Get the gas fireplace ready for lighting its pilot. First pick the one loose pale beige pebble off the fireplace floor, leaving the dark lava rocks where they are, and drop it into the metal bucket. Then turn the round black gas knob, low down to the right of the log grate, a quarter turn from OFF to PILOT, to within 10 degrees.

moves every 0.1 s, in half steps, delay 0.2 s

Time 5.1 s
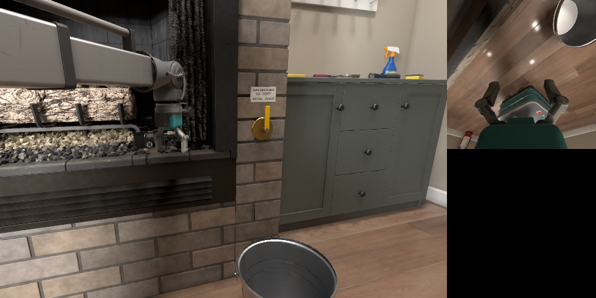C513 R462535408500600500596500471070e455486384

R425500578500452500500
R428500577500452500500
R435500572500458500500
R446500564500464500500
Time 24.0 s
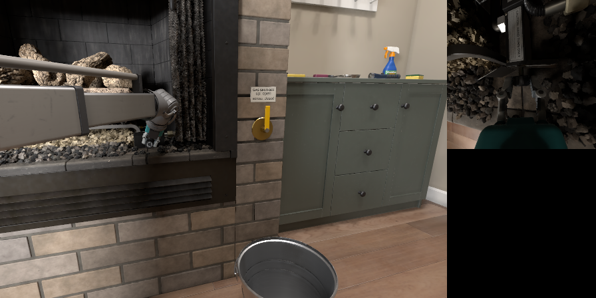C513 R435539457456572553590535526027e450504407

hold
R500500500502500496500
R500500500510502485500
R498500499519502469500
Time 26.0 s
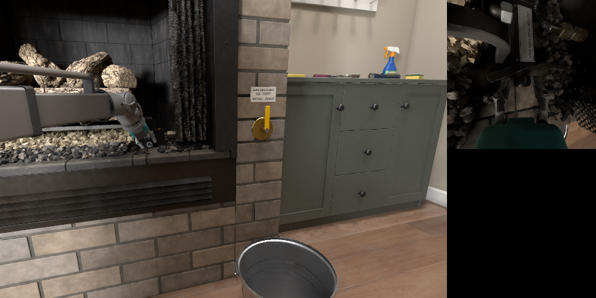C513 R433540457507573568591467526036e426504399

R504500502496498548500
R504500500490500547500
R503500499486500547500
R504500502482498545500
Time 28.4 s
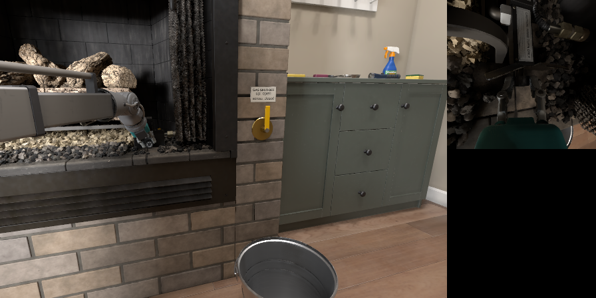C513 R433539457516573567588458525026e423504400

hold
R500500500500500500511
hold
hold
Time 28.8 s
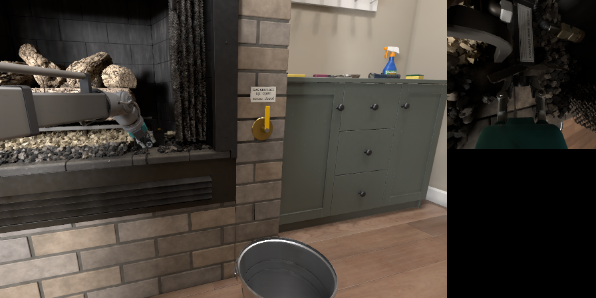C513 R433539457519573566586456524028e421504400

hold
R500500500500498500500
R498494495506496501500
R496488486512494502500
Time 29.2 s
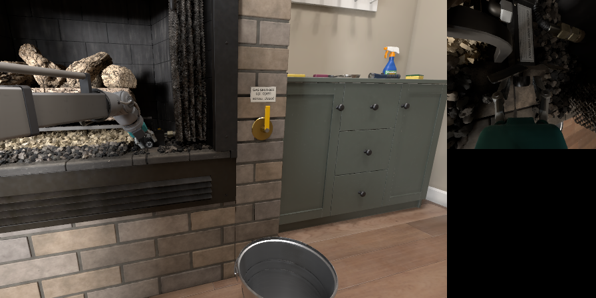C513 R433539457518573566586456525038e421504400

R497480473518490505500
R499474461522488510500
R507472449522488521500
R517476441518488533500
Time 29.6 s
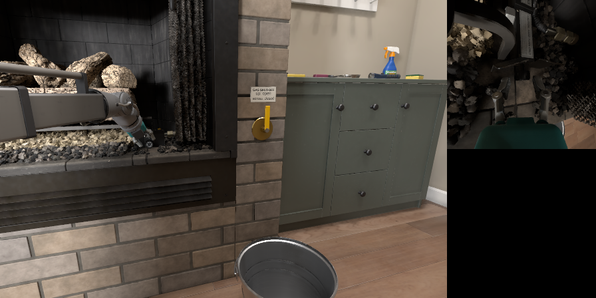C513 R432536452511565575586456525038e424504391

R524480436514490542500
R531484431506494542532
R535490424500498541500
R535494416498498538500
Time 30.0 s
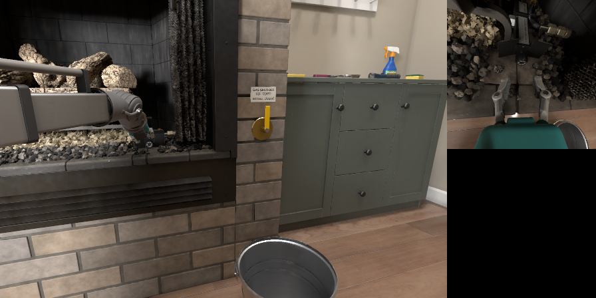C513 R438532438489557582594478527038e437504374

R531498419497500526500
R526498428496500516500
R519498444498500508500
R513500459
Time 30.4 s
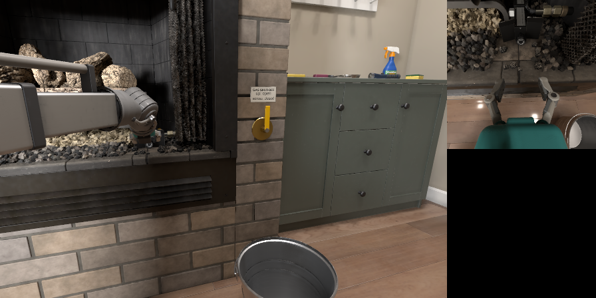C513 R444531421478555581596498528062e448504358

R508502477
hold
hold
hold
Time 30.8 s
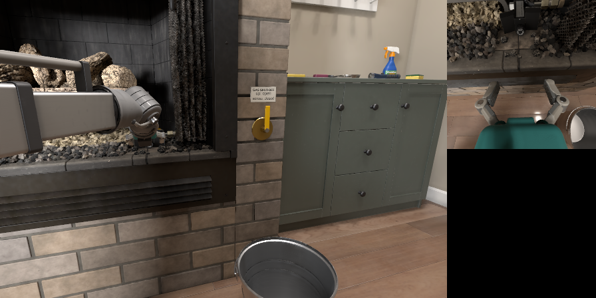C513 R446531416477555581596500528070e449504353

hold
hold
hold
hold
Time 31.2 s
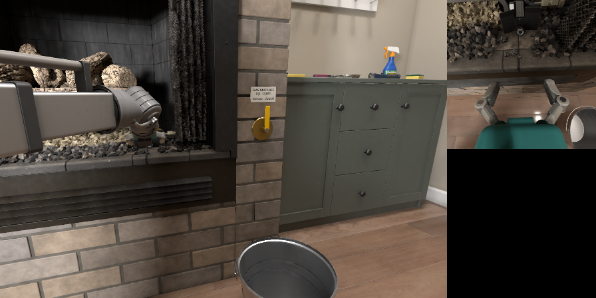C513 R446531416477555580596500528070e449504353

hold
hold
hold
hold
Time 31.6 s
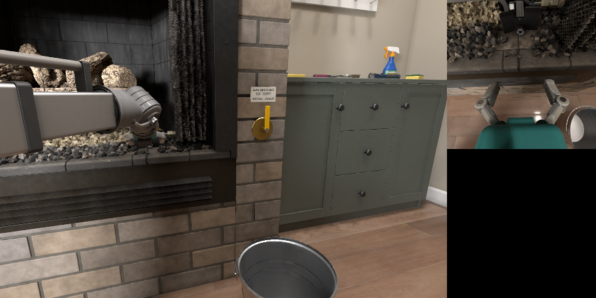C513 R446531416477555580596500528070e449504353

done
